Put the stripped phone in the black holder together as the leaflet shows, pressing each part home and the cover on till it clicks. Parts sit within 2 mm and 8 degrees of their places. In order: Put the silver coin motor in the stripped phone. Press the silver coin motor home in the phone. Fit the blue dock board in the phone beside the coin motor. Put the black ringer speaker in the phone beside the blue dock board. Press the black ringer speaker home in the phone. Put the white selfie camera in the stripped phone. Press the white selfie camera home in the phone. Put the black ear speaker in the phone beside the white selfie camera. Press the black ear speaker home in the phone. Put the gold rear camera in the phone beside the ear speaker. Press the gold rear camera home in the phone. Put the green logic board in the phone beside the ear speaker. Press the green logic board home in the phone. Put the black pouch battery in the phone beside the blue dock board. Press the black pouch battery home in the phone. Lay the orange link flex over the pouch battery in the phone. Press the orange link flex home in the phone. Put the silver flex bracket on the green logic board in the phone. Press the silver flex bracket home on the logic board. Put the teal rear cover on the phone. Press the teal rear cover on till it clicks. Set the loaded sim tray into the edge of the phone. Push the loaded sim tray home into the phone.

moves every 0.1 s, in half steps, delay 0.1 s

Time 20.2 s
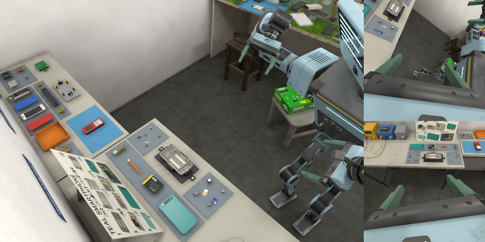C548 R566663467450565442419488557110e590685550 L595665359468566568565463566110e664680299

hold
R500494500 L500494500
R502482501e498486499 L502482501e499488504
R504468501499500502500e500474500 L502466501499500502500e497474507
R502456501e502460501 L501454503e502458507
R501448503e504448501 L501446503e498452510
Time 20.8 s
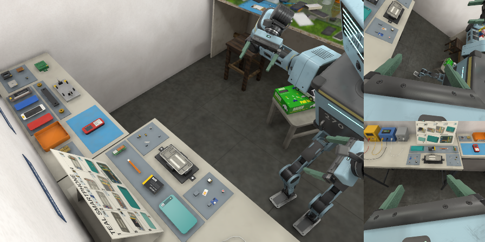C548 R566656467449564442419487557110e590679550 L595658359468566568566464566110e664674300

R501442503499500502500e507444505 L502442501e500448511
R502448501e509448505 L502446501499500502500e505448510
R502456501e507454505 L502456501e507452509
R502456501e509454505 L502458501e509452510
R500458500e511454506 L500458500e510452512
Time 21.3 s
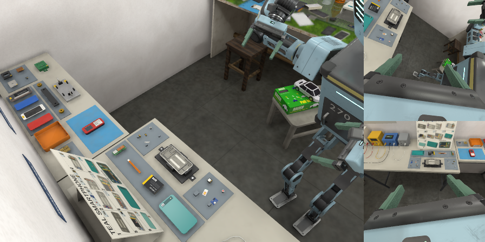C548 R567642468449563442419487557110e593664551 L596643359467566568566465566110e665661303

R500456500e512452507 L500456500e512450513
R500458500e514454508 L500462500e511452515
R498466499e515456510 L498468499e513456516
R494480498501502498500e516464508 L495482496501500498500e514464518
R493494497501500496500 L493500495501500496500e510482514
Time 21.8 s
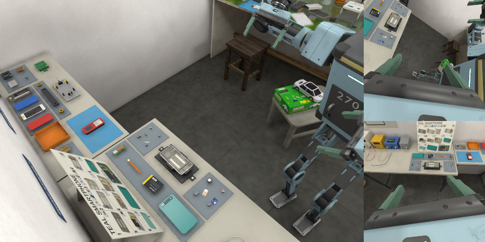C548 R567632467449564442419487557110e597652553 L596633359468566568566464566110e669648307

R494504498 L494508498e502498505
R496508499501500498500
L500494500
hold
hold
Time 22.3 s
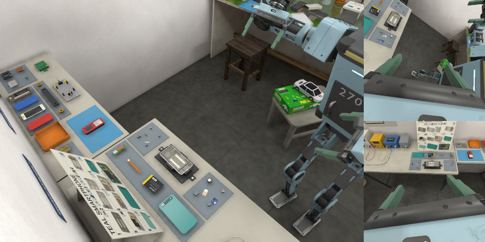C548 R566633467450565442419488557110e597651553 L595635359469566568565463566110e669648308

B500499500
B502497501
R500498500 B504494502
B506491502
B507488502
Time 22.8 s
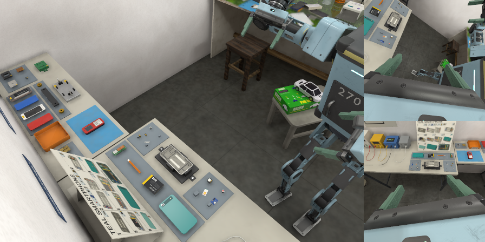C548 R563633468450565442418488556110e594651554 L593635359468566568565463566110e667648309

B509485503
B511482505
B513479505
B514477506
B516475506
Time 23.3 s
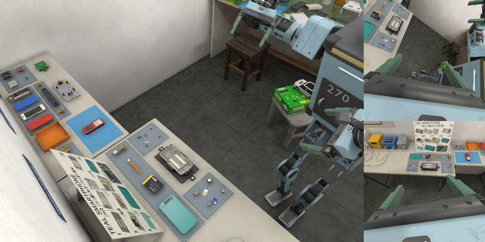C548 R552633471451565441417488555110e581651558 L583635363467566568564463567110e658648314

B517473507
B518470507
B520468507
B521467508
B521466508
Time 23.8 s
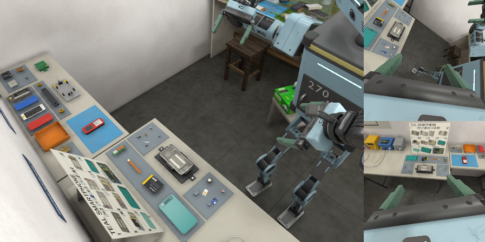C548 R533633476453565440416488553110e560651564 L568634369465566567562463569110e644648322

B522465509
B523463509
B524462509
B524462509
B524461510
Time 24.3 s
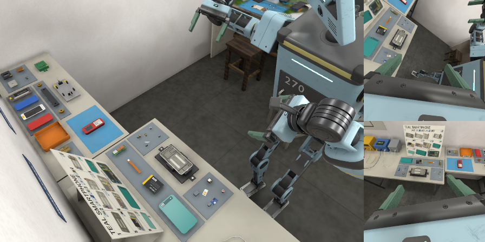C548 R510633482455565438414488550110e534651570 L548634376463566565560463571110e626648331

B524461510
B525461509
B525461509
B524462509
B523463509
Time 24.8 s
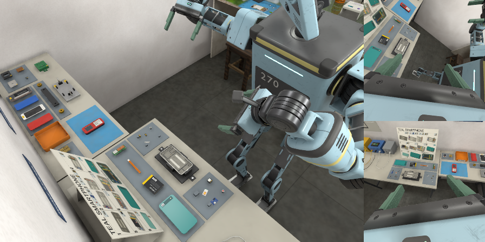C548 R486633486457565437412488547110e507651576 L528635382461566564557463573110e607648340

B522464509
B521465508
B521467508
B520468508
B519470507
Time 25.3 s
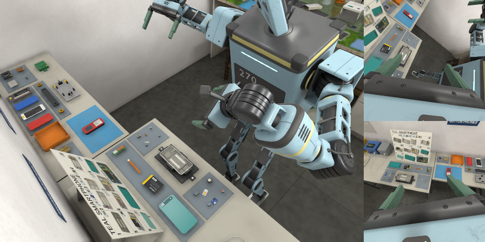C548 R465633490459565435411488544110e482651580 L510634387459566563555463575110e591648348

B517472507
B516475506
B514477506
B513479505
B512481504
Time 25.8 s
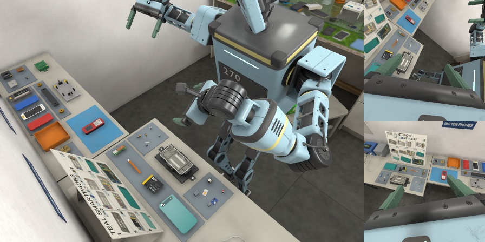C548 R449633492461565435410488542110e465651582 L496634390457566562553463576110e578648353

B510484504
B508487503
B506490502
B504493502
hold
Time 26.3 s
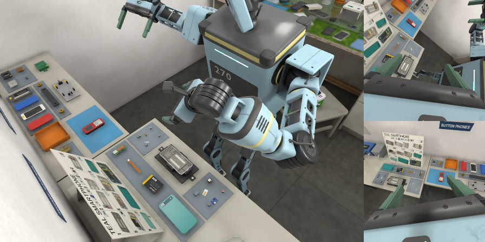C548 R441633493462565434409488541110e456651583 L490634391457566561552463577110e572648355

hold
hold
hold
hold
hold
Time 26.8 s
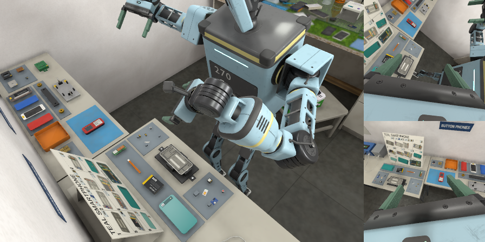C548 R442632493462565434409488541110e456651583 L490634391456566561552463577110e572648355

R502520490503496499500 L508522495496496499500
R505542476505492498500 L517548489493490497500
R508566462508488497500 L524574481491482496500
R510582457508484497500 L533590476489478496500
R510592452508482495500 L535600475487478495500
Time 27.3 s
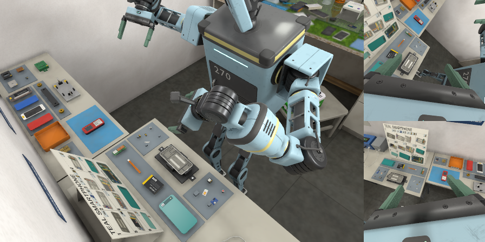C548 R443646485469569434406488532110e455656582 L495649388451571551541468585110e583655352

R510592452510482495500 L534598477485478494500
R510590452510482495500 L536598477485478494500
R509588454510482497500 L537596476487478495500
R507582458508484497500e515384512 L533588476487480495500
R505570464508486497500e512362496 L529578481489482494500
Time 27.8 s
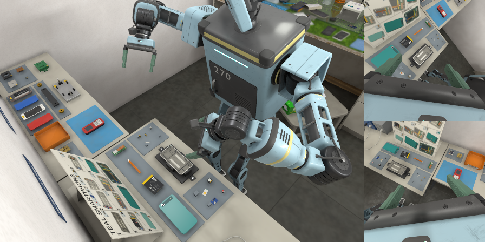C548 R446671473483575437402490514110e457643584 L504676382447579530521478595110e602664351

R505568464508488497500 L528576483489482494500
R507574460508486497500 L529582479489482496500
R506576455508484497500 L532584478489480496500
R508582452508482497500 L534592477487478495500
R508588452508482497500 L536594477485478494500
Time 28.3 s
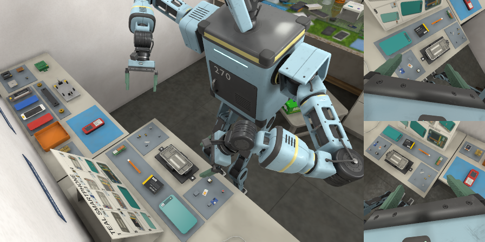C548 R448692462495581441400493500110e451619566 L513699376447584511502488599110e615670353

R510590452508482495500 L536596477487478495500
R510590450508482495500 L534592477487480495500e534516513
R510590450510482497500 L529574481489484496500e524512509
R510586452510482497500 L521550489493488497500
R507566464506486496500 L510526495
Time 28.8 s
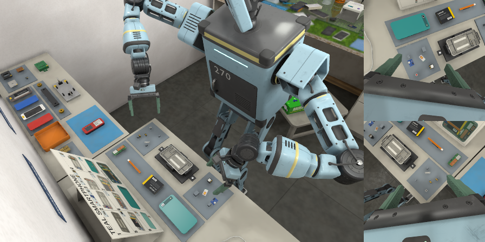C548 R451717450508586449402498482110e440619536 L521720371450586493484499599110e623674356

R503544475503492497500e485530454 L503508499498498499500
R502522488e492520482
R501506496500498500500
L500498500
R500500500
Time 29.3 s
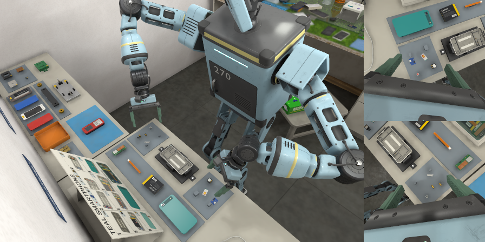C548 R452722446511586451403500478110e438623530 L522721371451587491483500599110e623674356

hold
hold
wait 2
L511516500501500498460
L522536500501502498460
L532552499501502496460
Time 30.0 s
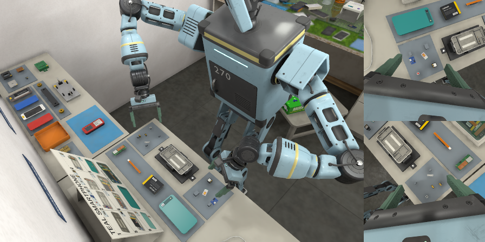C548 R452723446511586451402500478110e438623531 L524725371451587492484500599095e625675357

L539558498500502496460
L534554500500504496460
L526542499501504496460
L513528501501502498471
L504518500
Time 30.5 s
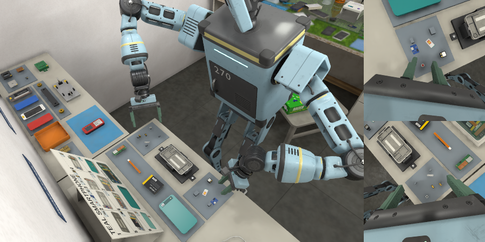C548 R452722446511586451402500478110e438623531 L531737371454589494487500599023e631676359

L502510501
hold
hold
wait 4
L498508499500500500496
L496518499
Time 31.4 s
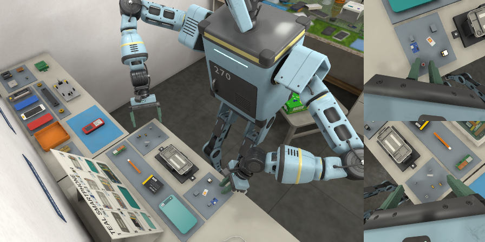C548 R452722446511586451402500478110e438623531 L531739370454589494486500599019e631677359

L497518501
L499510502
hold
L500502500
hold
hold
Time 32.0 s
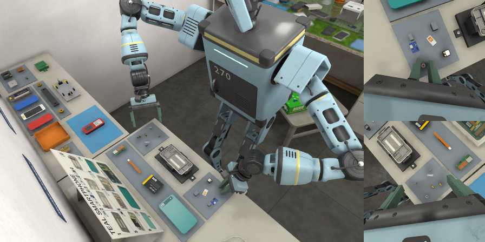C548 R452722446511586451402500478110e438623531 L531742371454589494486500599019e630678360

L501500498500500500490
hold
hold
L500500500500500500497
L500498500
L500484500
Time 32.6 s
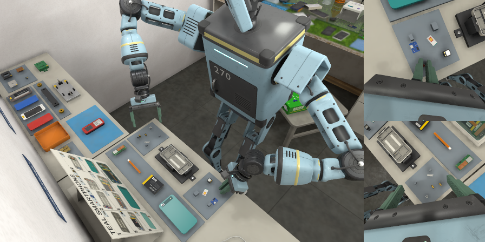C548 R452722446511586451402500478110e438623531 L531742370454589494487500599009e630678360

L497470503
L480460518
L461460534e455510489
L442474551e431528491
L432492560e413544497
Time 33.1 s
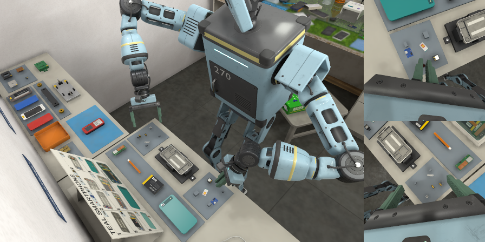C548 R452722446511586451402500478110e438623531 L524733377454589494487500599009e622680358

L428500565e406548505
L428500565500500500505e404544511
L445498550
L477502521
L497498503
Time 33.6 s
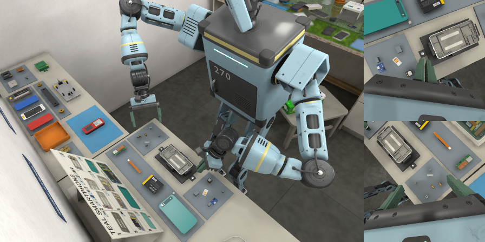C548 R452723447511586451402500478110e438623530 L508733391454589494487500599005e602689360

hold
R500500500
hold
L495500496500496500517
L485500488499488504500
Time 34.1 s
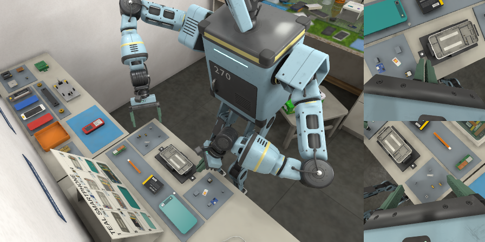C548 R452723447511586451402500478110e438623531 L508733390454589493485500599015e602689360

L475500480500478506500
L471500476500472506500
L471500474497468507500
L471500476496466509500
L471498476497466507500
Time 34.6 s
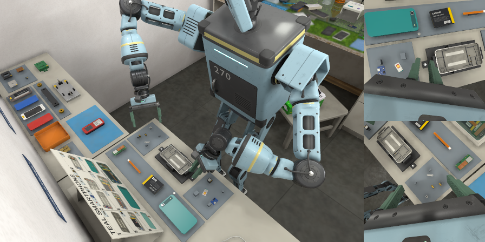C548 R452723447511586451402500478110e438623531 L501733384452585479460500592022e596694362

L471498474495466507500
L471500474495468507500
L471500476495468507500
L471498476493466508500
L471498476493466506500e456504513
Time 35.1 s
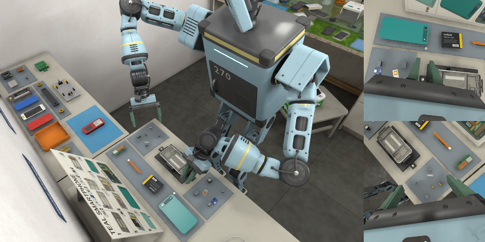C548 R452722446511586451402500478110e438623531 L493733377456581460433501574022e586698367

L472500477493468506500e452490508
L471500476493468506500e451484505
L472500477493468506500e448484508
L471500476492466503500e446486512
L475508480492468503500e446482514
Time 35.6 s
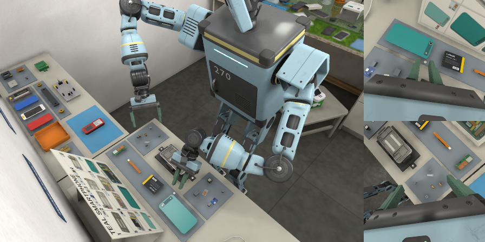C548 R452723446511586451402500478110e438623531 L485733370468576443413501550022e572695370

L485522488492468503500e453482512
L494528493494472504500e463486512
L499526497497484501500e477492509
L500514500498494499500e490494503
hold
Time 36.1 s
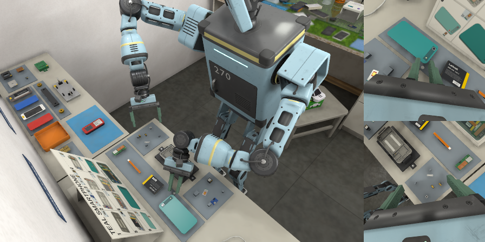C548 R452722446511586451402500478110e438623531 L483739368479572434405501531022e563692372

hold
L500500500
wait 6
L499514502501500503495e496494499
L497528501e493490497
L498526499e492490499
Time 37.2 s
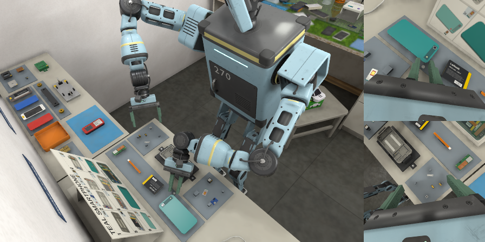C548 R452722447511586451402500478110e438623531 L483741368479572434405500531017e563691372

L499516502e494492500
L499506502
L500504500
hold
hold
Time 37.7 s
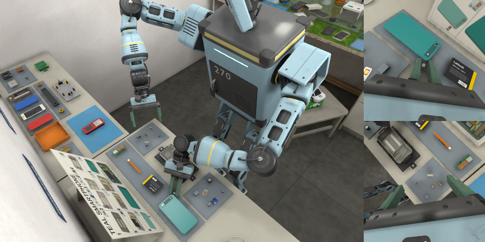C548 R452722447511586451402500478110e438623531 L483744368479572434405500531017e562690372

L500502500501500498491
hold
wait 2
L501496498
L503486499500500500497e499486491
L500478500502504501500e497472484
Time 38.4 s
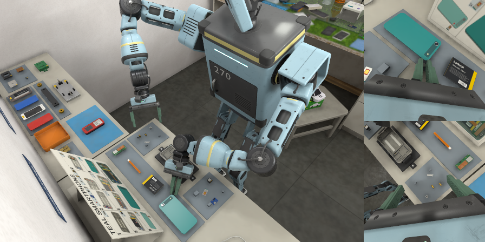C548 R452723446511586451402500478110e438623531 L483743368479572434405501531009e562688371

L499480502507510498500e502462477
L500482500512518496500e509454471
L500484500516526491500e518458468
L502488501517530489500e526470471
L505490504517530489500e529478475
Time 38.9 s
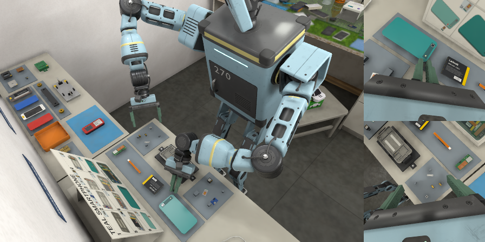C548 R452723446511586451402500478110e438623531 L483738369472579446411501546009e565678364

L507490505517530489500e530478477
L511494506518530487500
L513498505516530487500
L513500505514530486500
L512502507514530486500
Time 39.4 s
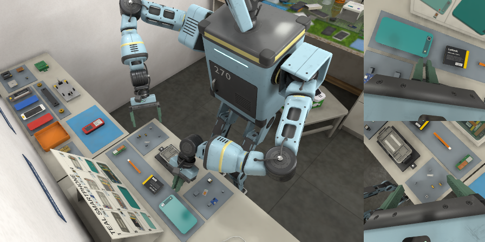C548 R452723447511586451402500478110e438623531 L485737370469589467428501569009e572673359

L512502507515530484500
L512502507513530483500
L512502507511530483500
L513502505509530482500
L514502508509530482500
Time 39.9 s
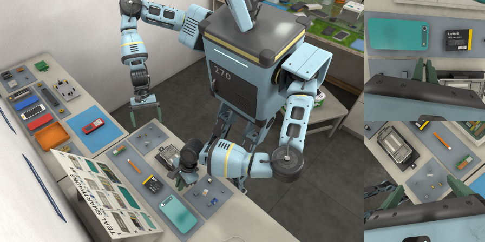C548 R452722446511586451402500478110e438623531 L489737372477596487451500587009e573670357

L514504508507532481500
L514502508505532481500
L514502508505530481500
L514502508506530479500
L514502508504530478500
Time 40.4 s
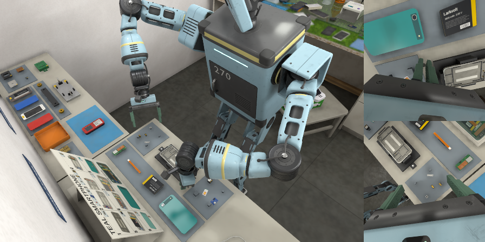C548 R452722446511586451402500478110e438623531 L493738374492600498479500598009e569668358

L514502509501530479500
L516502508499530480500
L516502508499530480500
L516502508499530480500
L514502508497530480500
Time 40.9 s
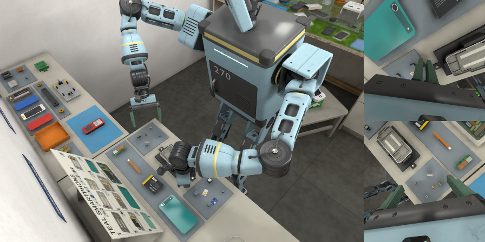C548 R452722446511586451402500478110e438623531 L497738377512599499508500600009e563667361

L516502508495530479500
L516502508495530479500
L514502508494530481500
L516502508492530482500
L516502508490530481500
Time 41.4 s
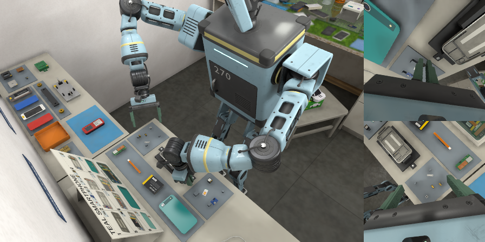C548 R452722446511586451402500478110e438623531 L501738379529595489536500593009e556666365

L517502506490530481500
L517502506490530481500
L516502508489530483500
L514504508487530484500
L513508505487530484500
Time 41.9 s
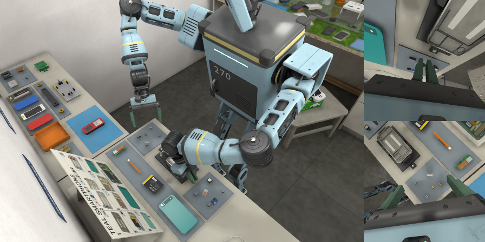C548 R452723446511586451402500478110e438623531 L506739381538587470562500579009e550665369

L509512504490526488500
L506516502492516493500
L502512501
L500506500
L500502500500500500500
